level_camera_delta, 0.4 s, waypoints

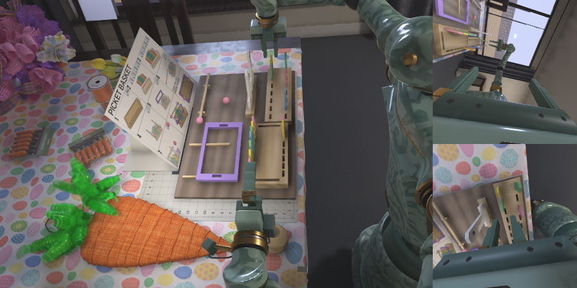R 42 852 1137, 0 100 0, 99 0 -12, 24. L -37 707 502, 12 0 99, -1 -100 0, 110. Base. Camera 1011, -12 74 66, 99 16 0

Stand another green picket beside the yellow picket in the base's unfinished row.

R499515516500500500500 L500500500
